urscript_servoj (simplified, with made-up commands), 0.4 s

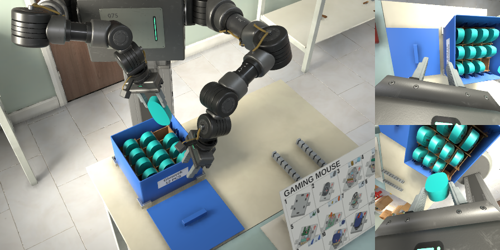R joints 116 0 -100 118 -53 10 49, 368 78 1093, 0 30 -95, -28 -92 -29, 54. L joints 104 32 -111 88 -58 24 -102, 587 187 1027, -1 -36 -93, -96 -27 11, 46. Torso joints 782. Base. Camera 1386 206 2078, -68 -1 -73, 0 100 -2
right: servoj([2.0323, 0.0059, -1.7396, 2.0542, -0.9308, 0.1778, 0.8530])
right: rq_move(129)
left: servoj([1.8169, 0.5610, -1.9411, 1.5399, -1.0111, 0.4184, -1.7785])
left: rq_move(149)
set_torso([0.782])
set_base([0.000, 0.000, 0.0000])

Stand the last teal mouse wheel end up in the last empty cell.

right: servoj([2.1308, -0.1504, -1.7789, 1.9656, -0.9534, 0.3221, 0.4641])
right: rq_move(152)
left: servoj([1.7780, 0.3159, -2.0808, 1.1787, -1.1087, 0.4354, -1.7753])
set_base([0.000, 0.000, -0.0003])
